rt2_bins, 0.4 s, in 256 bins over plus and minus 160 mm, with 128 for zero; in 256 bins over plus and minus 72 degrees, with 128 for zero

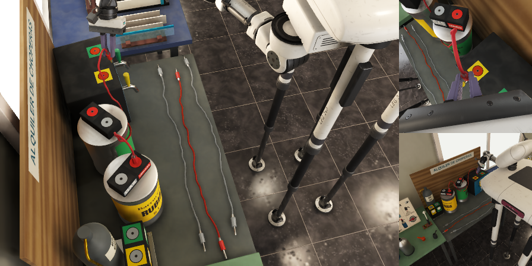R 781 -223 336, 18 45 -87, 93 -37 0, 15. Base. Camera 708 740 1305, -13 -51 -85, -97 24 0

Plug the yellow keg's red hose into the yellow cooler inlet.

0 154 125 110 148 120 127 255 128 128 128
